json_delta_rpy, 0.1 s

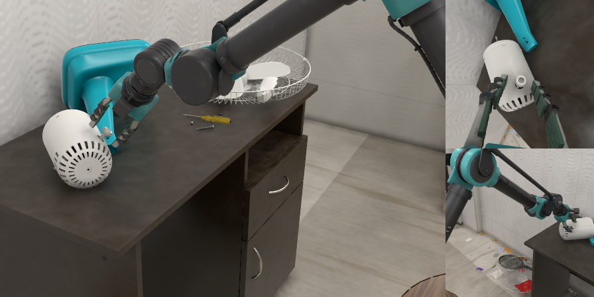R 1062 -100 128, 64 -14 -76, -77 -19 -61, 52. Camera 266 836 712, 43 -78 -46, -87 -49 3

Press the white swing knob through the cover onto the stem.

{"arm": {"position": {"x": -5.6, "y": 1.2, "z": 7.8}}}
